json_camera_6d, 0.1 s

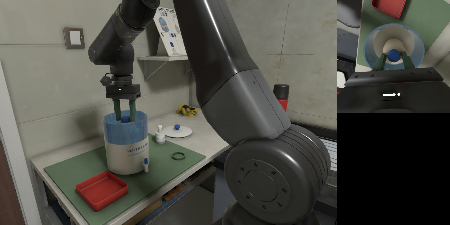R -158 18 738, 1 95 30, -96 -7 27, 46. Camera 439, -1 -95 -30
{"arm": {"position": [-0.158, 0.018, 0.738], "rotation": [-0.280, 0.288, -0.916, -0.960, -0.072, 0.271], "gripper": 0.046}}

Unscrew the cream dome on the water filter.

{"arm": {"position": [-0.158, 0.018, 0.738], "rotation": [-0.280, 0.287, -0.916, -0.960, -0.071, 0.271], "gripper": 0.047}}
